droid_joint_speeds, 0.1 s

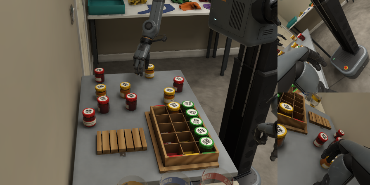R joints 47 99 -102 123 -28 -5 98, 392 -274 123, 1 0 -100, 80 60 1, 63, tips 16 7 124, 27 86 125, 6 86 125, -13 40 67. L joints -27 107 -15 110 140 -59 -125, 261 440 129, 0 0 -100, 30 95 0, 60, tips 16 -8 124, 27 -85 125, 6 -85 125, -13 -40 67. Torso joints 758. Camera 956 889 793, -36 -77 -53, -91 42 0

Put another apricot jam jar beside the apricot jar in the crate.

[-1.36, 0.13, 1.42, -0.11, -0.45, 0.30, 0.29, 0.34, 0.000, 0.000, 0.000, 0.000, 0.000, 0.000, 0.000, 0.000, 0.000, 0.000, 0.000, 0.000, -0.03, 0.07, 0.00, 0.03, 0.07, 0.05, -0.04, 0.37, 0.000, 0.000, 0.000, 0.000, 0.000, 0.000, 0.000, 0.000, 0.000, 0.000, 0.000, 0.000, 0.000]
